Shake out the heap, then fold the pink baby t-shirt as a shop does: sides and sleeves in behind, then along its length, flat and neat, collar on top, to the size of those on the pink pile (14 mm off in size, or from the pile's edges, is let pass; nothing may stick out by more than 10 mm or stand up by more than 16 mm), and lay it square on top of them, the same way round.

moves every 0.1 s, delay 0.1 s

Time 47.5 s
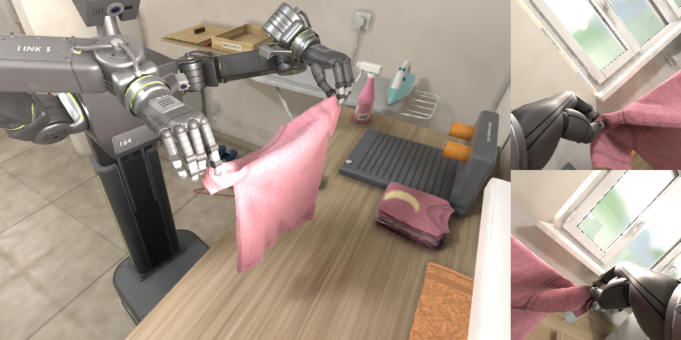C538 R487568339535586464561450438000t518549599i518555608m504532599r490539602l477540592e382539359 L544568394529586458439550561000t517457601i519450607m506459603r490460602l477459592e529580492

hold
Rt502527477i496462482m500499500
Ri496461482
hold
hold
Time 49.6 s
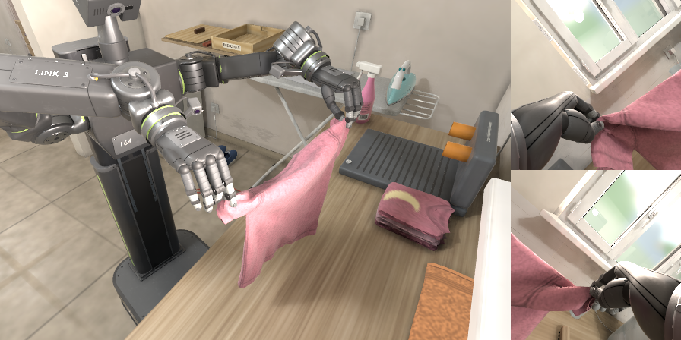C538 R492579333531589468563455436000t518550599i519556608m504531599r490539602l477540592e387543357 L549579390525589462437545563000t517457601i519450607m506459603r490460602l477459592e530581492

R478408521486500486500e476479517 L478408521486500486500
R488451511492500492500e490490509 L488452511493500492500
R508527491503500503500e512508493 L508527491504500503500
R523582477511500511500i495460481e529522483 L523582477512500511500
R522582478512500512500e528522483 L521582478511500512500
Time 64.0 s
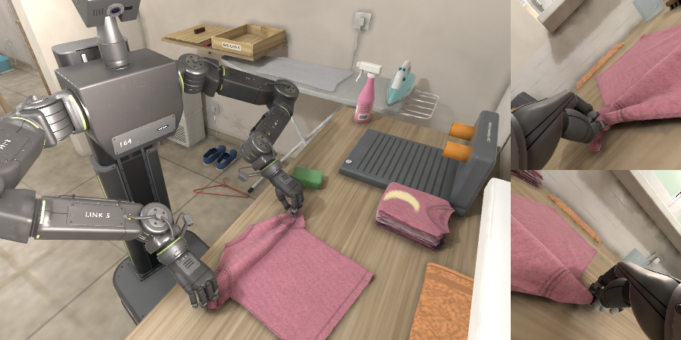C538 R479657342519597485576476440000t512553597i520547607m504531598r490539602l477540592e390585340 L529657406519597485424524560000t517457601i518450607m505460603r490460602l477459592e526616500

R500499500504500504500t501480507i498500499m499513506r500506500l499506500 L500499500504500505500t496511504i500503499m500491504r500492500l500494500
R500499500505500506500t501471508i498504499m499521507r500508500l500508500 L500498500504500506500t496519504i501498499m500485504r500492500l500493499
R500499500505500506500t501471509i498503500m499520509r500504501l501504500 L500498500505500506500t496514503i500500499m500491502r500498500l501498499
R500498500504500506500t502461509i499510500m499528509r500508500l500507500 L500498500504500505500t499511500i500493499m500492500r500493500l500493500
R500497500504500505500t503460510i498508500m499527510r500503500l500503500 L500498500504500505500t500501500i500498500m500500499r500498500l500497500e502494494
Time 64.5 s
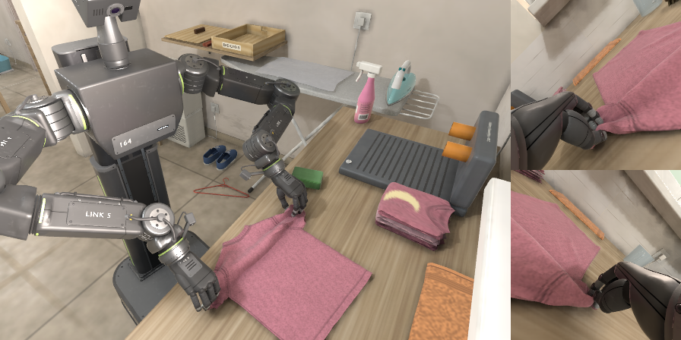C538 R479657342513599490577484439000t512550596i519545605m504535598r490548602l477549592e391582341 L529657406512599490423516561013t512474605i518449605m504447606r489449602l476448592e526614498

R499496501t504450508i498515500m500537509r500507500l500507500 L500496501503500504500t501503499i500494500m500496499r500493500l500493500
R498493500502500502500t505451510i498513501m500534510r500501500l500501500 L500493502t500501500i500497501m500498500r500497500l500497500e503488497
R496489499501500502500t507444508i498519501m500539510r500506500l500506500e496495500 L500489503502501502500t500507500i500492500m500492500r500492500l501492500e504484500
R495484499501500502500t505444510i497518502m499522510r500502500l500502500 L500485504t500503500i500498500m500498500r500498500l500498500e505480501
R494481499t506438508i496526501m499522508r500507500l500507500 L501481505501502501500t500507500i500494500m500494500r500493500l500493500e504480503
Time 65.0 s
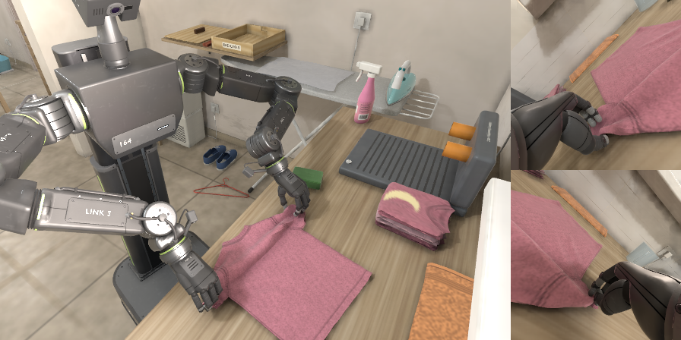C538 R479655342507600494578490438000t512551594i519547603m504538596r490554602l476556592e392579341 L529655406507600494422509562024t512479605i518442605m503442605r489442602l477440592e527611498

R494479499501500501500t507432505i493533499m499526508r500510500l501510500 L501479506501503501500t500508500i500492500m500493500r500492500l500492500e504478506
R494477500502499502500t509450499i494526498m500522506r500511500 L501476507502504502500m500493500e503479506
R493474501t500503499i501502501m500510502l500507500 L502474507502505502500e502480507
R492469502502499502500t496520502i502491502 L502469508502506502500e501482509
R491465504501498502500t494519502i502489502 L503465509502507502500e501480513
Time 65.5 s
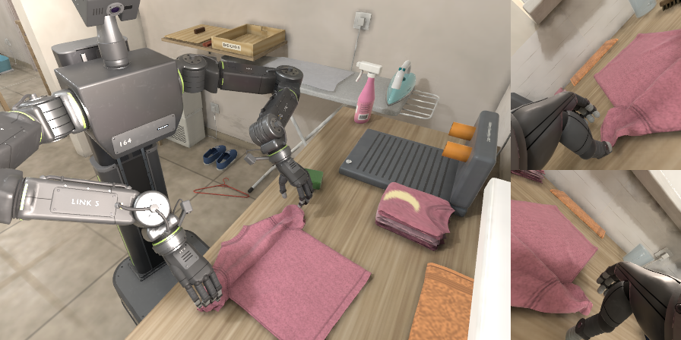C538 R477647342505600496579493439068t520491602i514579603m503565605r490567602l477568592e388574342 L530647408505600496425506566043t512488605i518433605m503433605r489432602l477431592e529602500

R490462505502497502500t497510500i502494501 L502462510502508502500e500476512
R489460506502496502500t497504500 L503460511502508502500e500473513
R489460506502496502500t498502500 L502460511502508501500
R489462506501496502500 L502461510502508501500
R490464505501497502500 L502464509501508501500
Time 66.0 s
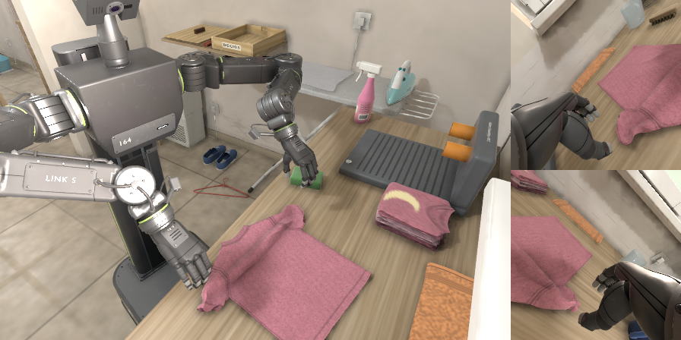C538 R473632343503600498581497441045t513510604i517568605m503567605r489568602l477569592e381566343 L531632412502600498432503573044t512489605i518432605m503432605r489432602l477430592e529592506

R492469505501497502500 L502469508501507502500
R493476504 L502476507501506501500e498488506
R495483503501498501500 L501483505501504501500e498486503
Re498494502 L500490503e498490502
R498495501
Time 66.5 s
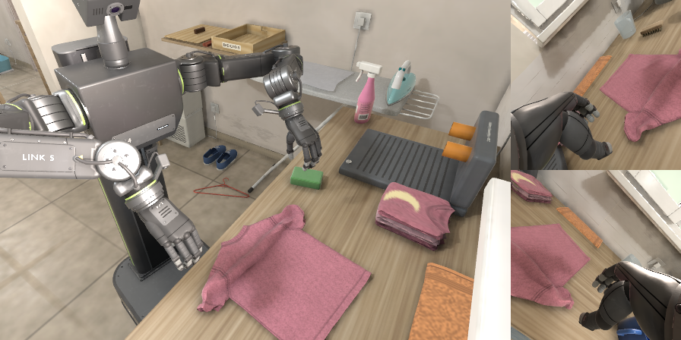C538 R470620345501600500583499445044t513511604i517568605m503567605r489568602l477569592e376562345 L532620415500600500440500580044t512489605i518432605m503432605r489432602l477430592e528587509

hold
hold
hold
R500502503r500499500 L497501499500501500500t500499500i500501500m500501500r500501500l500501500
R502506506500499500500t500507500i500497500m500498500r500497500l500497500 L494505496500502500500t500497500i500503500m500503500r500503500l500502500
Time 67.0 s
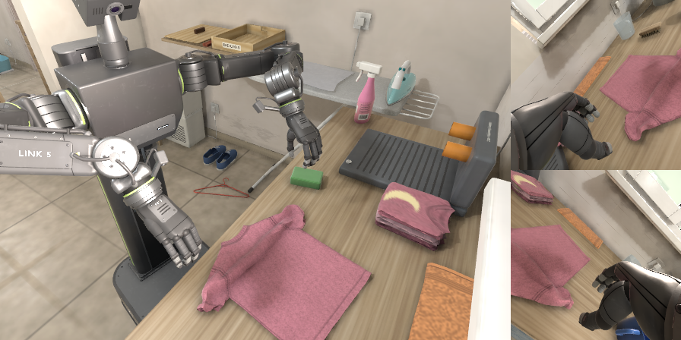C538 R470619345500600500584500445044t513511604i517568605m503567605r489568602l477569592e376561345 L532619416500600500440500580044t512489605i518432605m503432605r489432602l477430592e528586509

R506511510500497500500t500502500i500498500r500498500l500498500 L489511491500504500500t501492499m500502500l500503500
R510516514500495500500t500508499i500496499m500498499r500495500l500495500 L485516487500505500500t500498500m500502500l500501500
R513522519500494500500t502522495i500488498m500493499 L480522483500506500500t500498500i500502500r500504500l500504500
R515527522500493500500t500503500i500496500m500496500r500496500l500496500 L477526480500507500500t501487498i500508499m500505499r500506500l500506500
R516530525500492500500t500499501i500497501m500496501r500496500l500496500 L474530478500508500500t500499500i500502500m500502500r500502500l500501500
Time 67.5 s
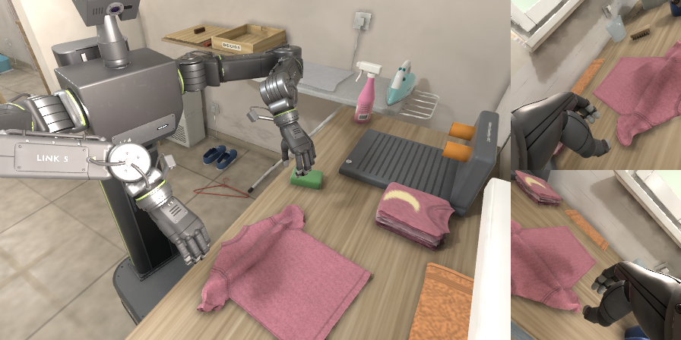C538 R474625350500600500586500450022t513526602i517559604m503562604r490563602l476564592e380562345 L527625411500600500445500584035t513484604i518436605m503435605r489437602l477435592e528587506

R517532526500492500500t499498501m500500501r500494500l500495500 L472532477499509500500t500497500i500504500m500504500r500506500l500504500
R517533526500492500500t501517495i500491498m500496499l500495500e530512500 L472533476499509500500t499500501i500504501m500504501l500504500
R517534526500492499500t500502501i500496500m500496500e531514501 L473533477499508500500i500504500r500506500
R516533524500493499500t500499501i500496500m500495500r500497500l501496500 L475532479500508500500t500497500i500505500m500505500r500504500l500505500
R514531522500494499500i500499501m500496501r500497500 L477531481500507500500t500496500i500505500m500506500r500503500l500505500e500512475
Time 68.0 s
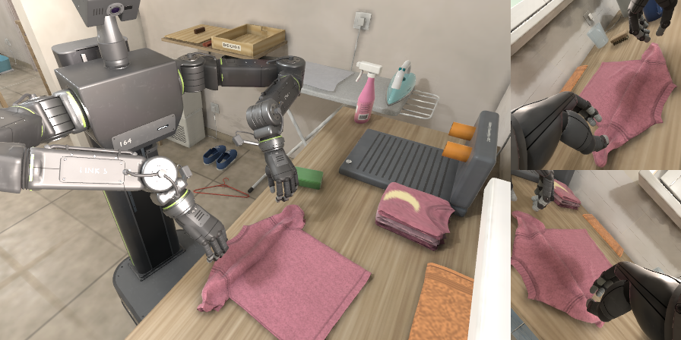C538 R481639360500600500592500460014t513529603i517554605m503557605r490556602l476558592e392567344 L516639401500600500455500590023t512478605i518443605m504442606r489444602l477441592e530593495

R511527517500495500500t500502500i500498500m500499500r500497500 L481528485t500495499i500503499m500502499
R508524513t501513496i500494498m500497499l500499500 L485524489499504500500t502481494i499510497m500505498
R505520509t500499501i500499500m500498500 L490521494t500497499i500502499m500501499
R502518506500499499500t500502499i500497499m500498499 L494518497t501489496i500507498m500504499
R501516504t499493502i500503501m500499500 L496516498t499509503i500496502m500500501
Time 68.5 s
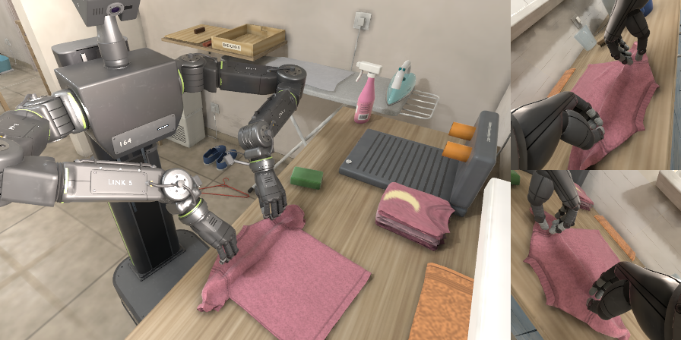C538 R485649366500600500594500465008t513531603i517551605m503553605r490553602l477555592e401573345 L510649395500600500461500592004t513466602i517451604m504447604r489447602l476445592e530598488

R500516503 L496515499t500500501i500499500
R500515502m500500501 L497515499t499509503i500495502
R500514502 L497514499
R500512502 L498512499
R500510501 L498510500
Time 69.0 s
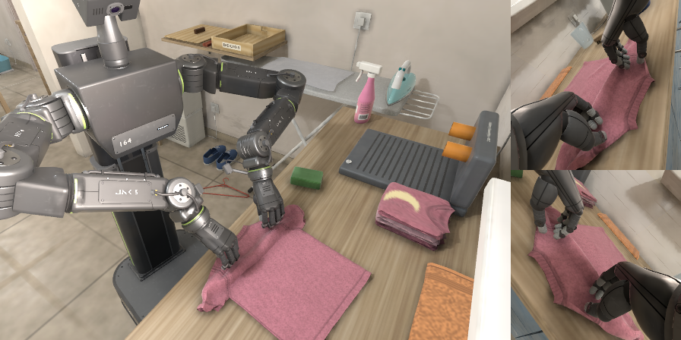C538 R486656367500600500594500465013t512527604i517553605m503553605r490553602l477555592e403578344 L509656395500600500462500592012t512473604i518448606m504448605r489447602l477445592e529602486

R500507501 L498508500
R499505501 L498505500
R499503501
hold
hold
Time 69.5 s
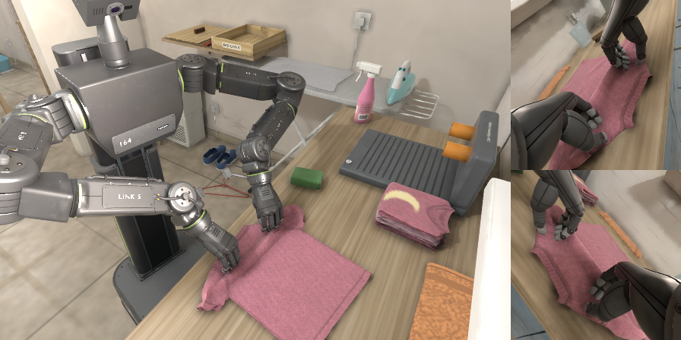C538 R486659367500600500594500465013t512526604i517553605m503553605r490553602l477555592e403581344 L509659394500600500462500592013t512474604i518447606m504448605r489447602l477445592e529603486

hold
R499500501i501500500 L499500501
R498500501 L498500502i500500499
R497500503t500499500 L497500503
R495500504 L496500504
R494500505e499496500 L495500505
R494500505t501499500e499496500 L494500506
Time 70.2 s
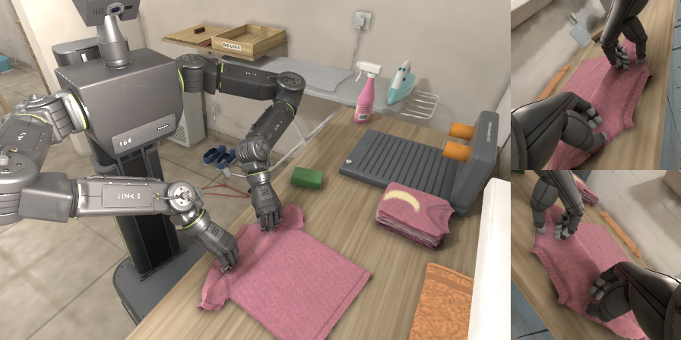C538 R485659368500600500594499465014t512526604i518553605m503553605r490553602l477555592e403581344 L508659395500600500462500592013t512474604i518447605m504448605r489447602l477445592e529604486

R494500505i500499500e499497500 L494500507i500500501
R493500505m501500500e499500500 L494500507
R493500505e498501499 L495500506
R494500505t500499501i499500501 L495500506m500499501
R495500504 L496500504t501501500
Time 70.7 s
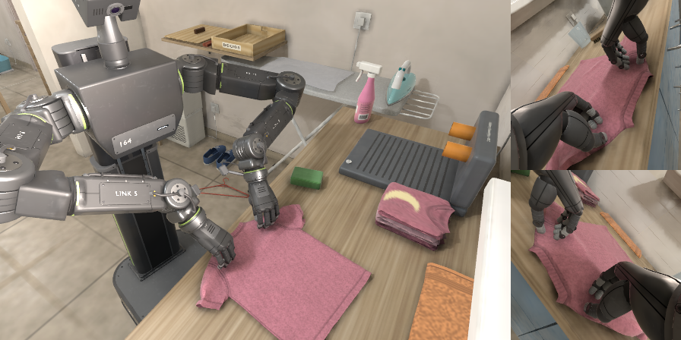C538 R483659370500600500594499465014t513526604i518552605m504553605r490553602l477555592e402580344 L506659397500600499462501592014t512474604i518447606m504448605r489447602l477445592e529604488

Ri499500500 L497500503t500501500
L497500502
Rm499500500 Li500501499m500501499
Rt499500500
R499500501i501500500
hold
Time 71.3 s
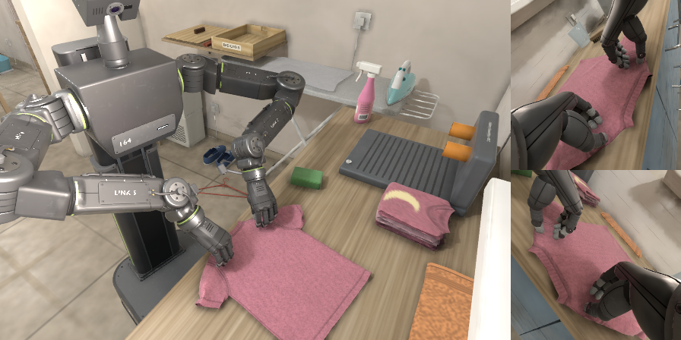C538 R482659371500600500594500465014t512526605i517552606m503553605r490553602l477555592e402580344 L505659398500600500462500592014t512474604i518448605m504448605r489447602l477445592e529604488

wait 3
R499498500t500499500m500501500 L500497500i500499500m500499500
R499495500t500499499i500502499r500501500l500501500 L500494501i501498501r500499500l500499500
R499490499500499500500t500498499 L500489501500501500500i500498501m500499501
R499485499i500502500m500501500r500502500 L500486501500502500500t500501500m500498500l500498500
R499482499500499500500l500501500 L501483501500502500500m500499500
R499480498500499500500t500499501i500501501m500502500r500502500l500502500 L502481501500503500500t500502500i500499500m500498500r500498500l500498500e502487503
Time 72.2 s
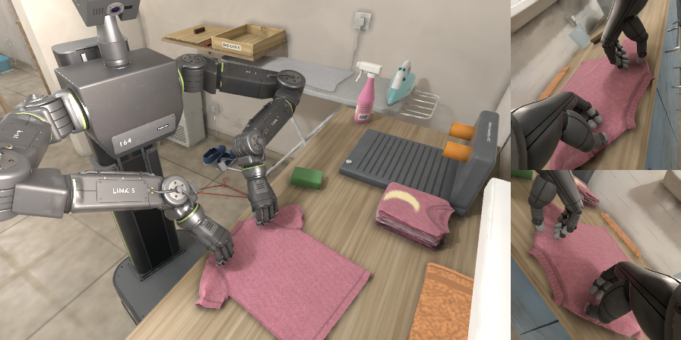C538 R482656370500600500594500466016t512525604i518554605m503554605r490554602l477556592e401578344 L505656398500600500462500593016t512475604i518446606m503446605r489446602l476444592e529603489

R499479496500498500500i500501500 L505479502500504500500
R499477493t500498500i500502500m500503500r500502500l500502500 L508478504500505500500t500503500i500498499m500498500r500498500l500498500
R499474490500498500500l500502500 L513475507500507500500i500498500m500498500r500498500
R498471486500498500500t501498500r500502500e487480502 L518472510500508500500i500498500m500498500l500498500
R497468482500498500500t501497500i500502500m500502500r500502500l500502500e485478503 L523470513500510500500t500502500i500497500m500497500r500498500l500498500
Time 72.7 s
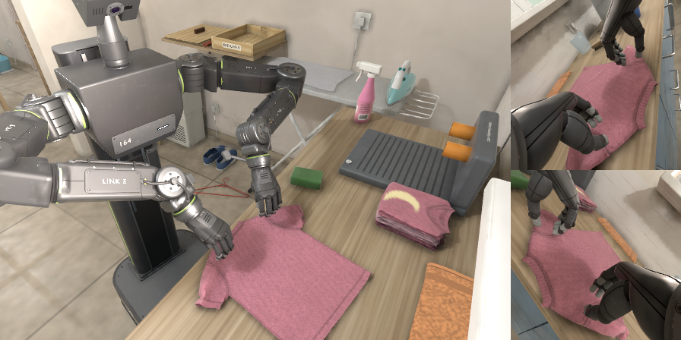C538 R482648368500600500595500468021t512523604i518556605m503557605r490557602l477558592e398573344 L508648400500600500468500595021t512478604i518444605m503444605r489443602l476442592e530597492

R496466479500498500500i500503500m500502500r500503500l500503500 L527469515500511499500t501502500r500498500l500498500
R496465477500498500500t500497500i500503500m500503500r500503500l500503500 L529468516500512499500t501503500i500497500m500497500r500497500l501497500
R496465476500498500500 L531468516500512500500
R496467476500498500500t500497500i500502500m500503500r500502500l500503500 L530469516500512500500t500503500i500497500m500497500r500497500l500497500
R496469477500498500500i500502500r500502500 L530471516500512500500t500503500
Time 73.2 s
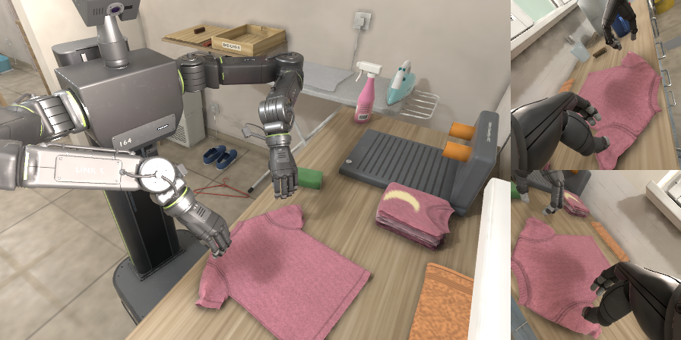C538 R481634359500600500596500471028t513519604i518560605m503560605r489561602l477562592e390565345 L519635405500600500483500599028t513481604i518440605m503440605r489440603l477438592e529591503

R496472479500498500500t500497500i500503500m500502500r500502500l500502500 L527475514500511500500t500503500i500498500m500498500r500498500l500498500
R496476482m500502500r500502500l500502500 L523478513500509500500i500498500m500498500r500498500l500498500
R497481486500499500500 L517483510500507500500m500499500
R497487490500499500500 L512488507500505500500
L507493504
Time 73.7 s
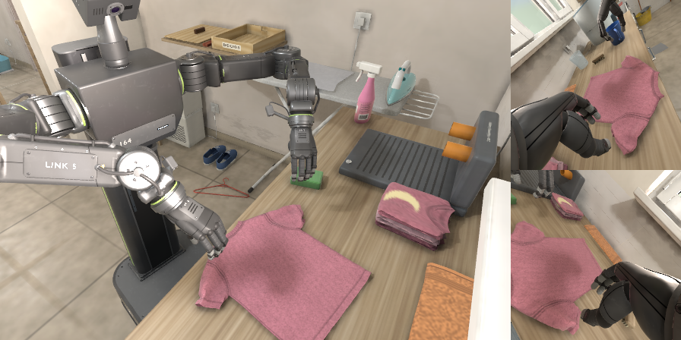C538 R480623351500600500596500473034t513516604i518563605m503563605r489563602l477565592e384562345 L530625411500600500498500600034t513484604i518437605m503437605r489437603l477435592e528589509

hold
hold
hold
hold
B503501500
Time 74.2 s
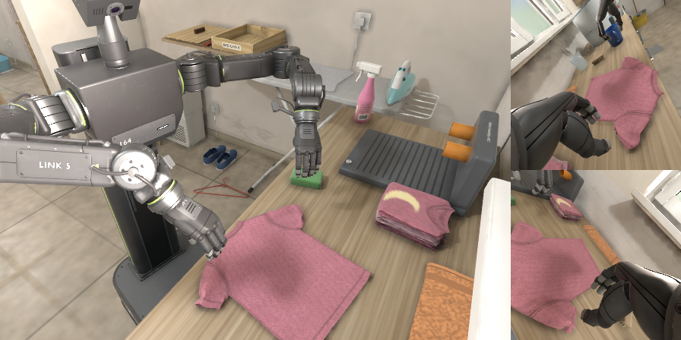C538 R480622350500600500596500474035t513516604i518563605m503564605r489564602l477566592e383562345 L532624412500600500500500600035t513484604i518437605m503437605r489436603l477435592e528589509

B512504500
B525508500
B536511501
B542514501
B545515501
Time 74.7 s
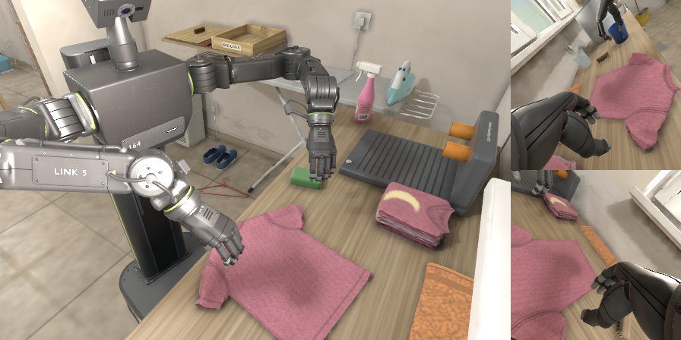C538 R490621344500600500596500474035t513516604i518563605m503564605r489564602l477566592e393563340 L543624406500600500500500600035t513484604i518437605m503437605r489436603l477435592e537589504

B543514500
B536511500
B525508500
L495497502 B513504500
hold
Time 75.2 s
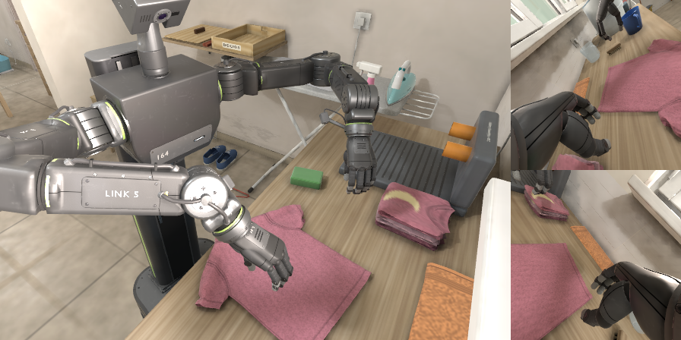C538 R509622335500600500596500474035t513516604i518563605m503564605r489564602l477566592e412562330 L562624397499600500500500600035t513484604i518437605m503437605r489436603l477435592e556589495

hold
hold
hold
hold
hold
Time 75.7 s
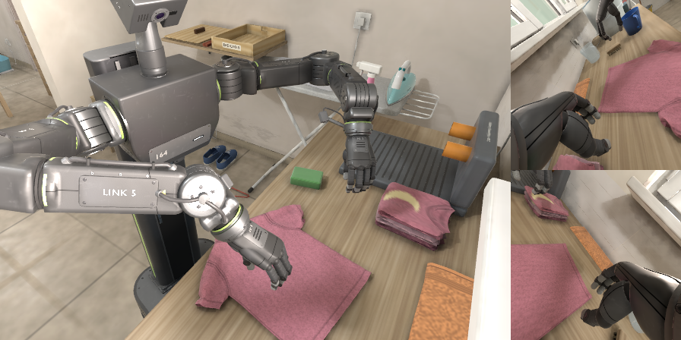C538 R508621335500600500596500474035t513516604i518563605m503564605r489564602l477566592e412562330 L561624397500600500500500600035t513484604i518437605m503437605r489436603l477435592e556589495

hold
R498498501
hold
hold
hold
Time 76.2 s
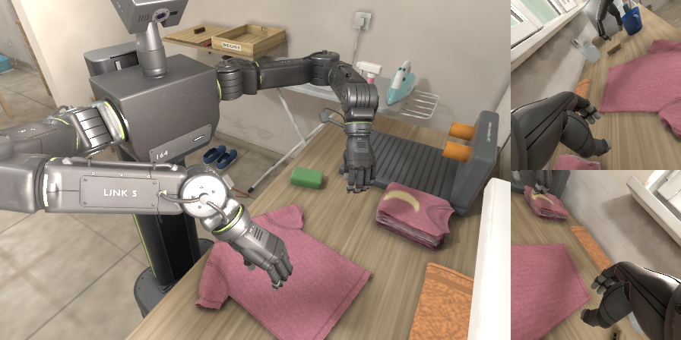C538 R509621335500600500596500474035t513516604i518563605m503564605r489564602l477566592e413562330 L561624397500600500500500600035t513484604i518437605m503437605r489436603l477435592e556589495

hold
R499500504500499500500 L499500499500501500500
R499500508500497500500 L500500496500502500500i500501500r500501500l500501500
R501501515500494500500 L501501491500503500500
R502503521500491500500 L503502487500505500500t500499500
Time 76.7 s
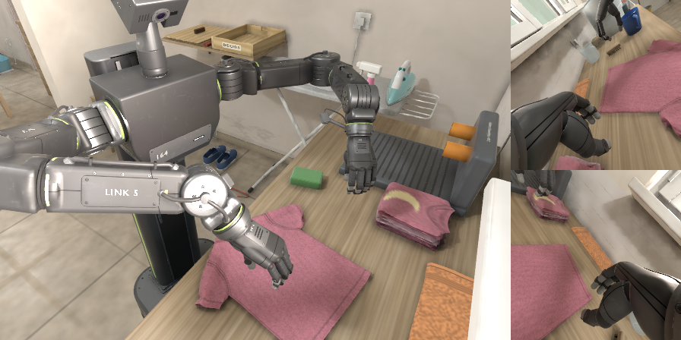C538 R509621336500600500597500476035t513516604i518563605m503564605r489564602l477566592e413562330 L561624396499600500501500600035t513484604i518437605m503437605r489437603l477435592e557589494

R503504528500488500500 L504504483500507500500t500495500i500502500m500501500
R504505534500485500500 L504505480500509499500t500498500m500502500r500501500l500501500
R505505539500483500500 L505505477499510499500t500494499i500503500
R507506543500481499500e517501502 L505506475499510499500t500501500i500501500m500502500r500502500l500502500
R507507545500481500500 L505507474499511500500t500501500
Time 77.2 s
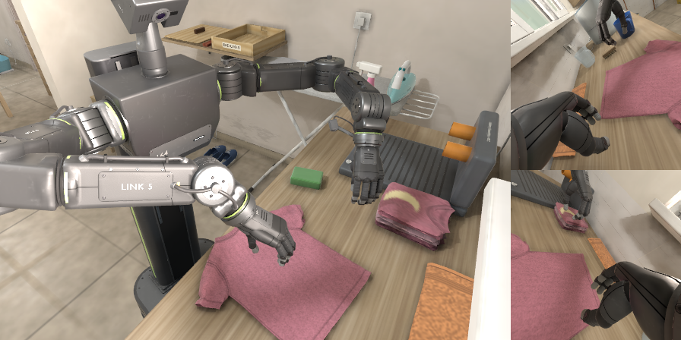C538 R511623349500600500600500494035t513516604i518563605m503564605r489564602l477566592e416563330 L563626389500600500513500599028t513480604i518440605m503439605r489438603l477436592e558590486

R508508547501480500500 L505508473500511500500t500501500i500501500m500502500r500502500
R509508547501480500500 L505508474500511499500t500496500i500502500m500501500l500501500
R509508545501481499500 L504508475500511499500t500499500i500501500m500501500l500502500
R509509543500482499500 L503508478499510499500t500495500i500503500m500501500
R510509540500484500500e527504506 L502508480499509499500t500501500i500501500m500499500r500501500
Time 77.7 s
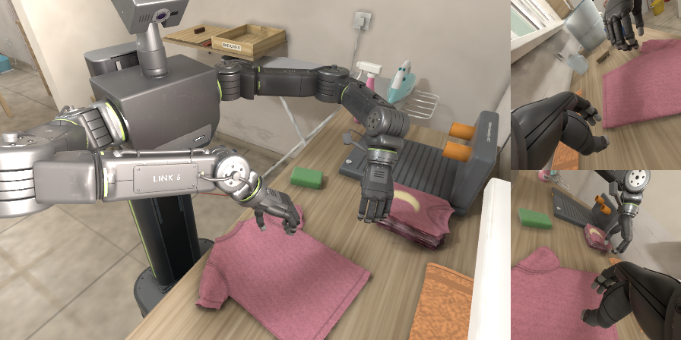C538 R515627367500600500598500522035t513516604i518563605m503564605r489564602l477566592e425564331 L566630378500600500528500596025t513479604i518441605m503441605r489440603l477439592e559592473

R511510538500485500500e529504508 L500508483499508500500m500501500
R513510536501486500500m500499500l500499500 L499510485500508500500t500501500m500502500r500502500l500501500
R514513536501486500500 L499512486500508500500
R516515537500486499500t500501500i500499500r500499500 L498513486500509499500i500501500m500502500r500502500l500502500
R517518538500486499500 L498514486500509499500t500496500i500503500
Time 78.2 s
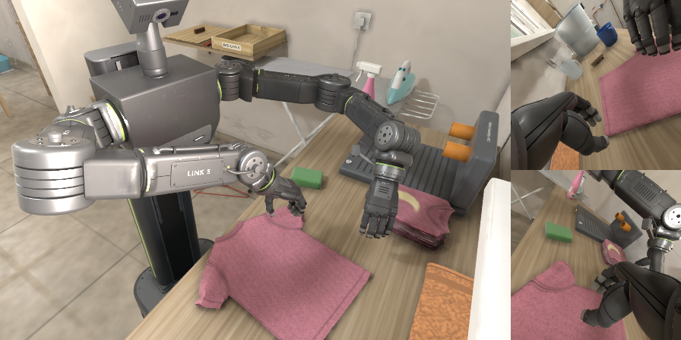C538 R520632383500600500591500542035t513516604i518563605m503563605r489564602l477565592e437566335 L567634371499600500540500592024t513479604i518442605m503442605r489442602l476440592e558595463

R518519539500486499500l500499500 L498516486500508499500t500499500i500501500m500501500
R518519538500486500500i500499500m500499500r500499500e536520516 L497516487500508500500t500496500i500502500m500501500
R518519537500486500500r500499500l500499500e534519517 L497516487500508500500t501491498i500505499m500503500r500501500l500501500
R517518534500487499500t500505499i500497499m500498499e532520518 L497515488499507499500t500499500i500501500m500501500
R515518532501489499500t500501500i500499500m500499500r500499500l500499500e528520517 L497515490499507499500t499502500
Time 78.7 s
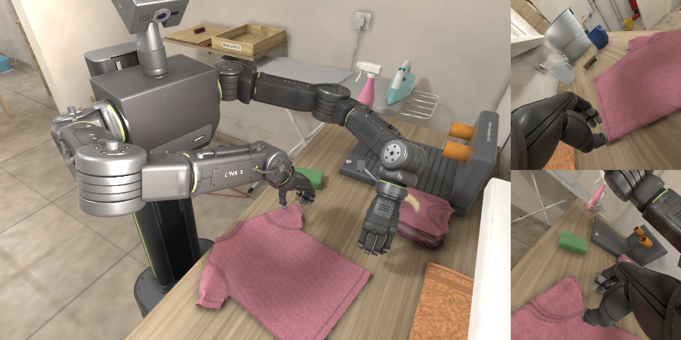C538 R528640398499600499580501560032t513517604i518562605m503562605r489562602l477564592e451573341 L566641365499600500551500586013t513472603i518447605m504445605r489444602l476442592e556598454

R513516528501490499500t500504500i500498500m500498500 L497513491500506499500t499505501
R511514524500492499500t500499500i500501500m500500501 L497511493500505500500
R508510517500494499500t500499500 L498508495500503500500
R505507512500496500500i500501500 L498505496500502500500
R502503507 L498502498
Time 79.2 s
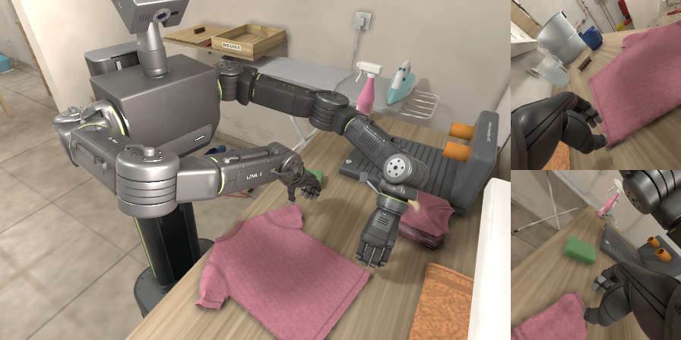C538 R534646408500600500572500569030t513518604i518561605m503561606r490561602l476563592e461580347 L566646362499600500557500582018t513476604i518446605m504445605r489444602l476442592e553601448

Rm500500499
hold
hold
R499501501 L498501501
R499504501500499499500t500505500i500498500m500499500r500499500l500499500 L498503501
R499507501t500501500 L499507502
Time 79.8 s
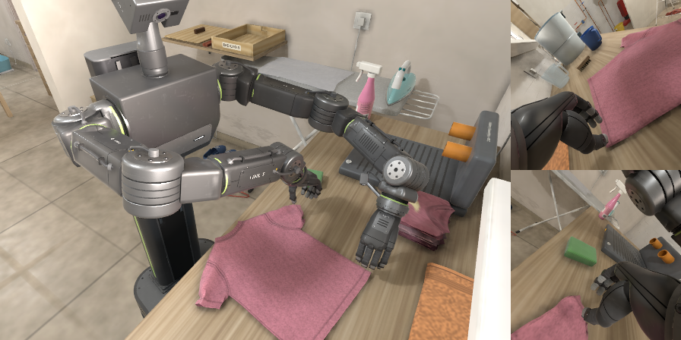C538 R534646409500600500571500570030t513518604i518561605m503561605r490561602l476563592e462581348 L566646361500600500557500582019t513476604i518446605m504445605r489444602l476442592e553601447

R498510502t501507499i500496500m500498500r500498500l500498500 L499510502
R498514502500499500500t500499500i500499500 L498514503
R498516503t500505499i500498500r500498500l500498500 L498516503
R498518503500498500500t501512497i499494498m500497499r500498500 L498517503e499505498
R498517503t500499500i499500500m501500500r500498500l501498500 L498517503
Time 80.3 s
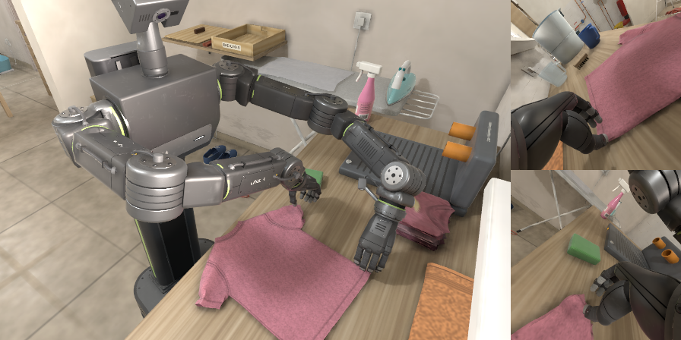C538 R534651410500600500570500571023t513522604i518558605m503559605r490559602l476561592e463584349 L566651362500600500557500582019t513476604i518446605m504445605r489444602l476442592e553604448

R498516503t500504500i500497500m500498500 L498516503
R498515503500499500500t499493502i500502501m500499501r500499500e503507503 L498515503
R498512502t500500501i501500500m500500501l500499500e503505503 L498511502
R498508502t500496501m500499500e502505502 L498508502
R498504501
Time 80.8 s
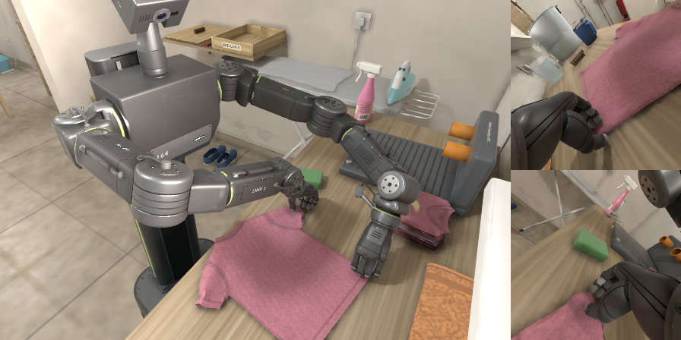C538 R534658411500600500569500572019t513525604i517556605m503557605r490557602l477559592e465588350 L566658363500600500557500582019t513476604i518446605m504445605r489444602l476442592e552606448

Rm500499500
Rt500497500
R499501500 Li500499500
Rt500496501
hold
Rt500501500m500499500r500496500l500496500 Lt500498500i500501500r500505500l501505500
Rt501509498i499496499m500497499r500494500l500494500 Lt501492498i500504499m500501500r500506500l501506500
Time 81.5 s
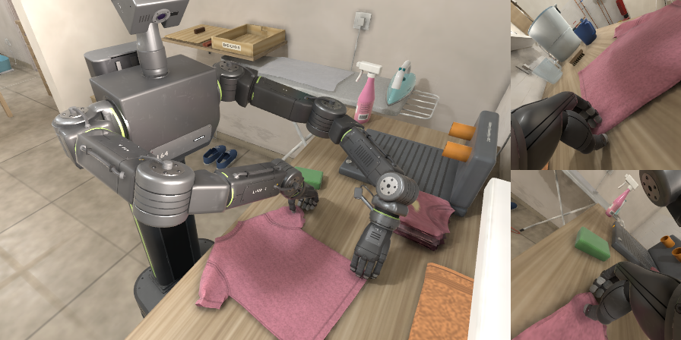C538 R534659411500600500569500573019t513524604i518556605m503556605r490557602l477558592e465589350 L565659363500600500557500582019t512476604i517445605m504445605r489444602l476442592e553607449

R498501499t501515495i499493498m500495498 Lt500497499i500501500m500501500r500503500l500503500
Rr500497500 Lt501492498i500504499m500502500r500503500l500503500
R498500500t502516494i500491498m500495499r500498500l500498500 Lt500503501i500498501m500499501r500499500l500499500
Rt502512495i500493498m500495499 L498500500t500493498i500503499m500502499r500501500l500501500
R497499499t503521488i499486494m500492497r500498500l500498500 Lt502480491i500511496m500506498r500502500l500502500
